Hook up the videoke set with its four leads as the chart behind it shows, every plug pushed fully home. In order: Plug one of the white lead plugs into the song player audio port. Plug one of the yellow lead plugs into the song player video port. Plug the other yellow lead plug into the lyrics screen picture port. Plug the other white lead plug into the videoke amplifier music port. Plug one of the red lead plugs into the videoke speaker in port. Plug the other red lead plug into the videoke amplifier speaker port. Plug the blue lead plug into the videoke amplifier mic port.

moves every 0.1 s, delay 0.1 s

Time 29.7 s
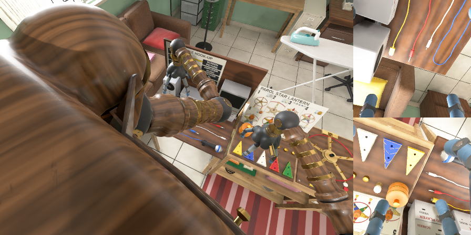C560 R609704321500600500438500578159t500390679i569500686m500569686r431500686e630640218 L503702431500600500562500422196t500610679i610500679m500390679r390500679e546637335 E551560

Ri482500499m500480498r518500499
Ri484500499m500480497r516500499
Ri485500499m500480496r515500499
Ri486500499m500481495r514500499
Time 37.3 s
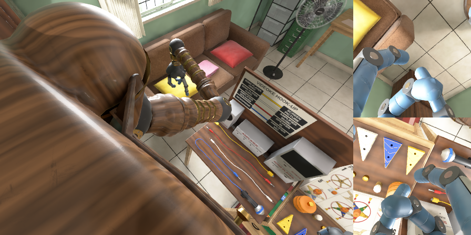C560 R647705214500600500476500597064t500390679i518500679m500474613r482500679e600632121 L501702431500600500562500422065t500610679i520500679m500526613r480500679e543637336 E551560

R500499491 B501504505
R499499494500501500500 B501502503
B500501502
R500500498
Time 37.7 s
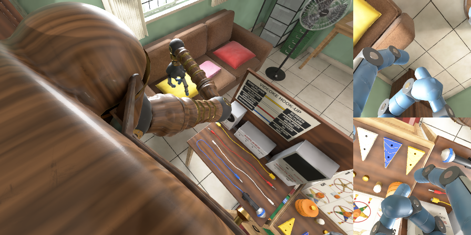C560 R647704212500600500477500597064t500390679i518500679m500474613r482500679e598631119 L501702431500600500562500422065t500610679i520500679m500526613r480500679e543637336 E551560

hold
hold
R498499500
hold
hold
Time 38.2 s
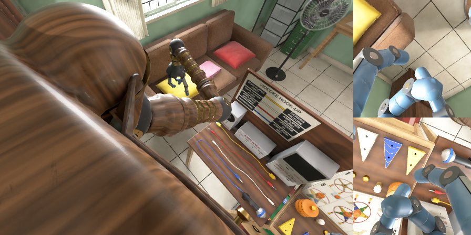C560 R647705211500600500477500597064t500390679i518500679m500474613r482500679e598631119 L501702431500600500562500422065t500610679i520500679m500526613r480500679e543637337 E551560

Rt500506501
Rt500527506
Rt500537507
Rt500531505
Rt500540498
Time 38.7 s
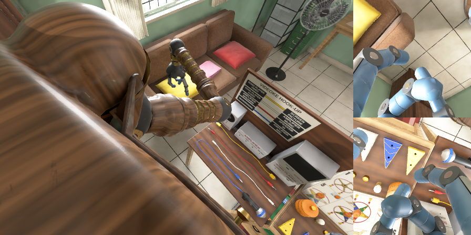C560 R647705211500600500477500597041t500414684i518500679m500474613r482500679e598631119 L501702431500600500562500422065t500610679i520500679m500526613r480500679e543637337 E551560

Rt500540493
Rt500537491
Rt500529491
Rt500524492
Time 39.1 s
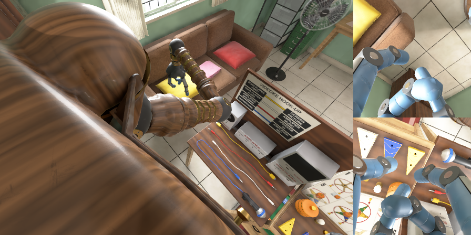C560 R647705212500600500477500597000t500466678i518500679m500474613r482500679e598631119 L501702431500600500562500422065t500610679i520500679m500526613r480500679e543637337 E551560

Rt500522492
Rt500521491
Rt500520489
Rt500520488
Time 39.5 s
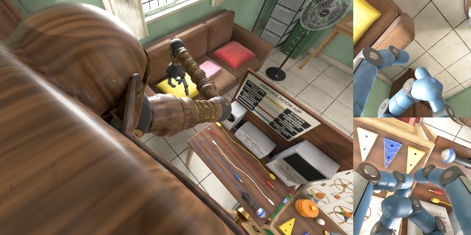C560 R647705212500600500477500597000t500494668i518500679m500474613r482500679e598631119 L501702431500600500562500422065t500610679i520500679m500526613r480500679e543637337 E551560

Rt500519487
R498499500t500519482
R497498501t500518481
Rt500513485
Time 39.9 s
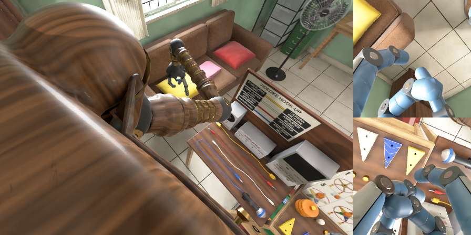C560 R647705212500600500477500597000t500514654i518500679m500475613r482500679e598631119 L501702431500600500562500422065t500610679i520500679m500526613r480500679e543637337 E551560

Rt500510487
R498499500
Rt500509488
Lt500491501
Rt500508490 Lt500467507
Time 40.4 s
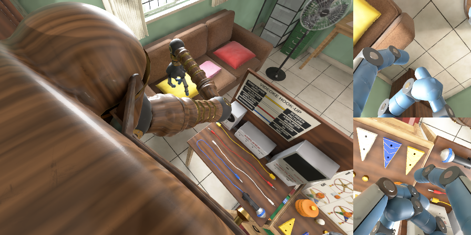C560 R647704212500600500477500597000t500520648i518500679m500477611r482500679e598631119 L501702431500600500562500422065t500610679i520500679m500526613r480500679e543637337 E551560

Lt500463507
Rt500508491 Lt500469505
Rt500509490 Lt500460496
Rt500509488 Lt500460492
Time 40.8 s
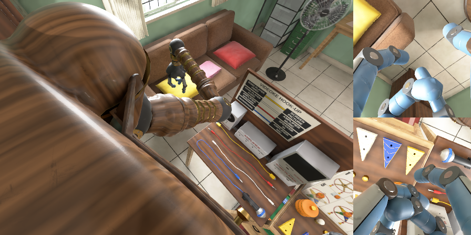C560 R647704212500600500477500597000t500519648i518500679m500477611r482500679e598631119 L501702431500600500562500422025t500570686i520500679m500526613r480500679e543637337 E551560

Lt500463491
Lt500472491
Lt500476492
Rt500508490 Lt500478491
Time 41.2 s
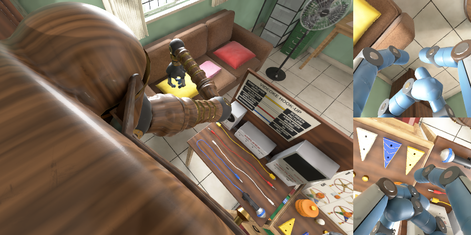C560 R647704212500600500477500597000t500520647i518500679m500477611r482500679e598631119 L501702431500600500562500422000t500524676i520500679m500526613r480500679e543637337 E551560

Lt500479490
Rt500508491 Lt500480488
Lt500481488
Lt500482487
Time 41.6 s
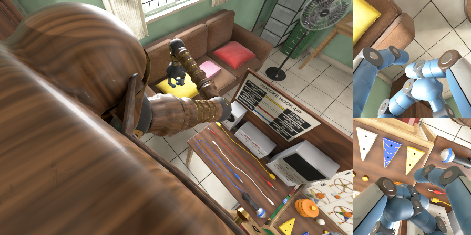C560 R647704212500600500477500597000t500519649i518500679m500477611r482500679e598631119 L501702431500600500562500422000t500497663i520500679m500526613r480500679e543637337 E551560

Rt500509488 Lt500482482
Rt500509488 L497500500t500484482
Lt500488485
Lt500490487
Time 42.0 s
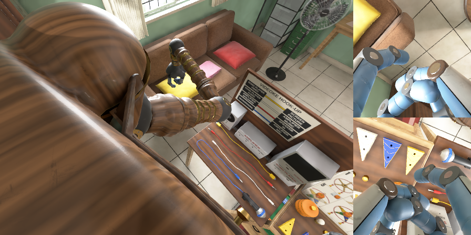C560 R647704212500600500477500597000t500520647i518500679m500477611r482500679e598631119 L501702431500600500562500422000t500481649i520500679m500523612r480500679e543637337 E551560

Rt500508490
hold
Rt500508491
R499502499 L498502500t500492490
R499509499e502510502 L498509500t500491490e500508501
R498516500t500509488e502519502 L499517500t500491491e500517501
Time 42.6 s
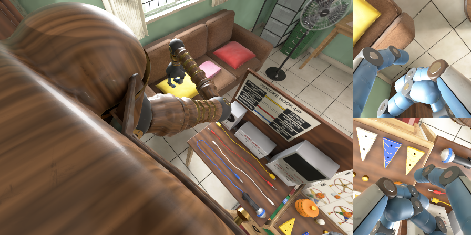C560 R647705212500600500477500597000t500519649i518500679m500477611r482500679e598631119 L501702432500600500562500422000t500481649i520500679m500523611r480500679e543637337 E551560

R498522501e502523502 L499523500t500491490e499522500
R499524500e502522502 L499525500t500491488e499522500
R499523500e502522502 L499524500e499521500
R499519499e502521502 L499520500t500492488e500520501
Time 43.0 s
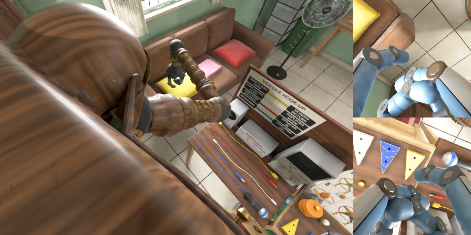C560 R647706212500600500477500597000t500520648i518500679m500477611r482500679e598633119 L501704432500600500562500422000t500480648i520500679m500522611r480500679e542639337 E551560

R499518499t500508490e502521502 L498518500e500520501
R499518500t500508491e502521502 L498519500t500492489m500503502e500520501
R499515500e503519502 L499516500t500492490e501518501
R498508500e503513501 L499509500t500492491e502512501
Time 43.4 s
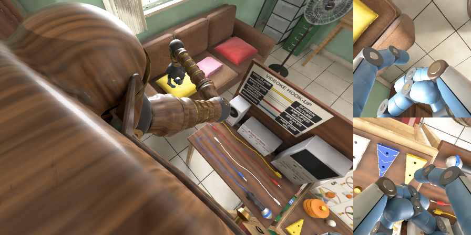C560 R647706212500600500477500597000t500519649i518500679m500476610r482500679e598632120 L501703432500600500562500422000t500480648i520500679m500523611r480500679e542638337 E551560

Rt500509488
Lt500491490
Lt500491488
Lt500491488
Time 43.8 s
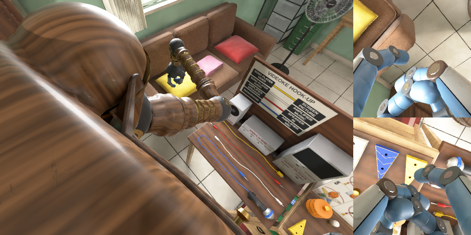C560 R647704212500600500477500597000t500520648i518500679m500477611r482500679e598631119 L501702432500600500562500422000t500481648i520500679m500523612r480500679e543637337 E551560

R499500500
Rt500508490
Rt500508491 Lt500492489
L498500499t500492490
L497500499500500501500
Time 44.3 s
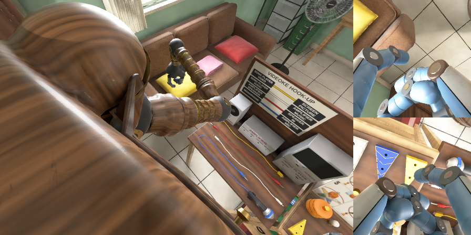C560 R647704212500600500477500597000t500519649i518500679m500477611r482500679e598631119 L501702432500600500562500422000t500480648i520500679m500523611r480500679e543637337 E551560

Rt500509488 L497501499501501502500t500491491
L497501499t500491490
L496501499501501502500t500491488
Rt500508489 L495501499501501502500
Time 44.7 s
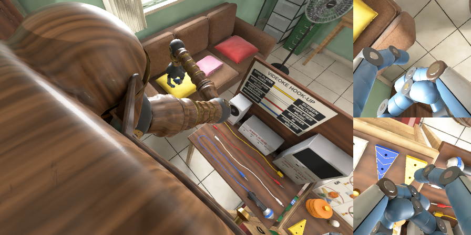C560 R647704212500600500477500597000t500520648i518500679m500477610r482500679e598631119 L500703431497600501561503421000t500480648i520500679m500523611r480500679e543639335 E551560

L495502499501501503500
Rt500508490 L495502500501501503500e495508495
Rt500508491 L495501500501502503500t500492490
L493501499502502504500
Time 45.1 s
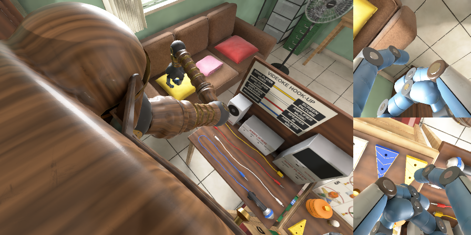C560 R647704212500600500477500597000t500519649i518500679m500476610r482500679e598631119 L498703431493600503560506420000t500480648i520500679m500523611r480500679e541641334 E551560

L493501499502502504500t500492491
Rt500509488 L493501500502502504500e494509492
L493501500502502505500e493511491
L493501500503502505500t500491488e494511490
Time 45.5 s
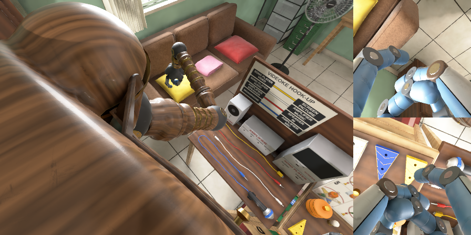C560 R647705212500600500477500597000t500520648i518500679m500477610r482500679e598631119 L495704431487599506556513418000t500481648i520500679m500523611r480500679e539644330 E551560

Rt500508489 L493501500503502505500e493510490
Rt500508490 L492500500503502505500e492510490
L492500501503503505500e491511490
Rt500508491 L492500502504503505500e491512490
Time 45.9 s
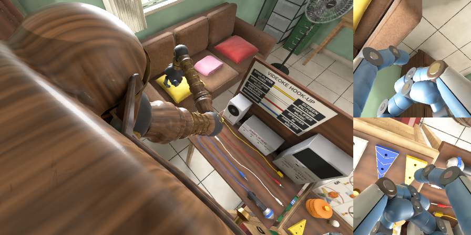C560 R647705212500600500477500597000t500520648i518500679m500476610r482500679e598631119 L492704432479597511552521417000t500480648i520500679m500523611r480500679e536649326 E551560

Rt500508491 L491499502505502505500t500492490e490512490
L492499503505501505500e488512490
Rt500509488 L492499504505500505500t500492491e487512491
L492499505506500504500t500491490e486512491
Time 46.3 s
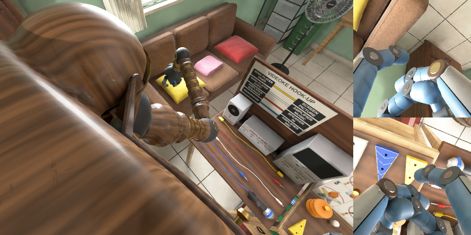C560 R647704212500600500477500597000t500520648i518500679m500477610r482500679e598631119 L489703433471594519548532418000t500481648i520500679m500523611r480500679e530656320 E551560

L491499505507499503500t500491488e485512490
Rt500508489 L491499505508498502500e483512491
Rt500508490 L491500507508496501500e481513492
L491501508509494499500e480513493
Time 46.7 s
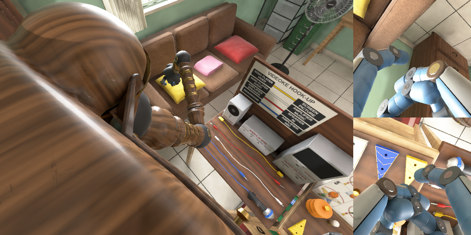C560 R647704212500600500477500597000t500520648i518500679m500476610r482500679e598631119 L486703436467590527549541423000t500480647i520500679m500523611r480500679e525660317 E551560

Rt500508491 L490501508510493497500t500492490e479512493
Rt500508491 L490502508511491496500e478512493
L490503508511490494500t500492491e477511494
Rt500509488 L490503508511490493500e478510494
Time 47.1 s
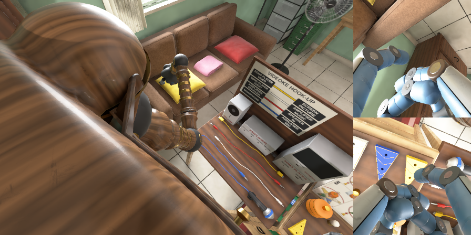C560 R647704212500600500477500597000t500520648i518500679m500477610r482500679e598631119 L482703441467587538562550439000t500481649i520500679m500524611r480500679e513667313 E551560

L491503507511489491500e479509495
L491505506510488490500t500491488e479509495
Rt500508489 L491505505510488490500e478508495
Rt500508490 L491505504509488489500e478507494
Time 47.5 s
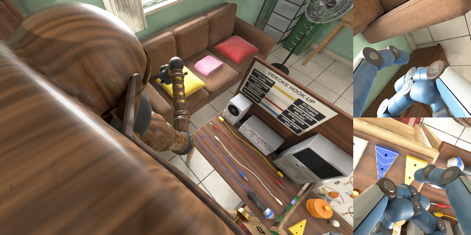C560 R647704212500600500477500597000t500520648i518500679m500477610r482500679e598631120 L479705443470585544576549457000t500480648i520500679m500523611r480500679e506670312 E551560

L491505503509487488500e479507495
Rt500508491 L492506503509487487500e479507494
Rt500508491 L494506503508487486500t500492490e479506494
L496505502508487486500t500492491e478505494
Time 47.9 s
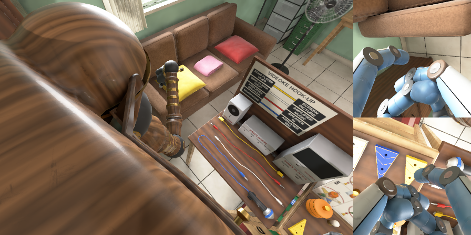C560 R647704212500600500477500597000t500520648i518500679m500477610r482500679e598631120 L476708445477583550592535484000t500480648i520500679m500524610r480500679e494673309 E551560

Rt500509488 L498505501507488485500e479505492
L503505500507488484500e480505492
L509505498506488483500t500491488e480504492
R499499500t500508489 L521504497504490482500e482503493
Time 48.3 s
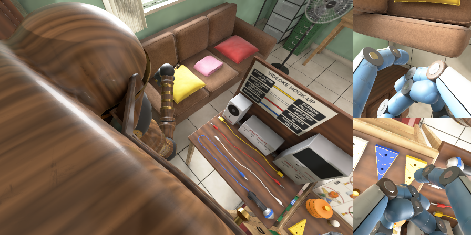C560 R647704212500600500477500597000t500520647i518500679m500477610r482500679e599631120 L478710446487582555599512505000t500480648i520500679m500523611r480500679e485675305 E551560

Rt500508490 L536501495502493481500e486502494
L550499493501497482500e492502496
Rt500508491 L559496490499501484500e498501498
Rt500508491 L564492488498504487500t500492490e502500501
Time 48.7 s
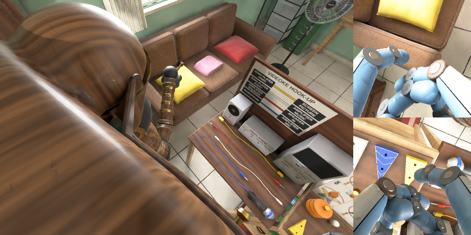C560 R647704212500600500477500597000t500520649i518500679m500476610r482500679e599631120 L500710442505583556598486512000t500480648i520500679m500523610r480500679e481676303 E551560

L565490486497506489500t500492491e505499503
Rt500509488 L565489483496507490500e506498504
Rt500508488 L565488480496508490500e507498504
L563488477496508490500t500491488e507499504
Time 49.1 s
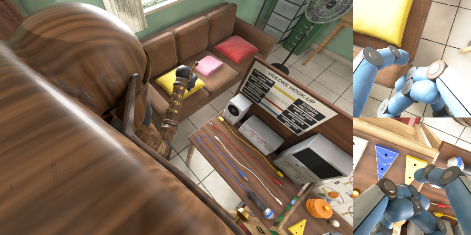C560 R647705212500600500477500597000t500520647i518500679m500477610r482500679e598631120 L530705435522583550596472504000t500480648i520500679m500523611r480500679e483676304 E551560

Rt500508489 L562487473495509491500e506499505
Rt500508490 L559487470494509492500e506499505
Rt500508491 L557488467494509492500t500492489e506499504
Rt500508491 L555488463494509493500e505499504
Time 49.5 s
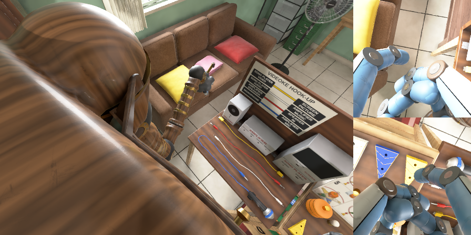C560 R647704212500600500477500597000t500520648i518500679m500476609r482500679e598631120 L558700421538583540592460495000t500480648i520500679m500523610r480500679e485675305 E551560

Rt500508492 L552488460493509494500t500492490e505499504
Rt500508491 L549488458493509494500t500492491e505499504
Rt500509488 L546488455493510494500e504499504
Rt500508488 L543489452492510495500e504498504
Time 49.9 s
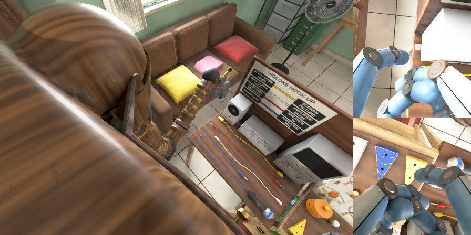C560 R647704212500600500477500597000t500520649i518500679m500477610r482500679e598631120 L578696404548583528587453489000t500481649i520500679m500523611r480500679e486675306 E551560

Rt500508488 L540490450492510496500t500491488e504498504
L536491448492510497500e504499504
Rt500508490 L532491447492510498500e503499505
Rt500508491 L528492445492510498500t500492489e503499505
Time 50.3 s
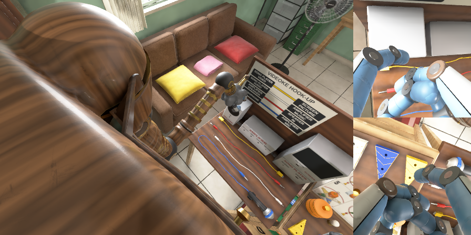C560 R647704212500600500477500597000t500520647i518500679m500476609r482500679e598631120 L598691377555583509583447482000t500480647i520500679m500523610r480500679e487675308 E551560

Rt500508491 L524493444491510499500t500492490e503499504
Rt500508492 L520494442491510500500e503499504
Rt500508491 L516495441492510501500t500492491e502499504
Rt500509488 L511496442492511501500t500492491e501499504
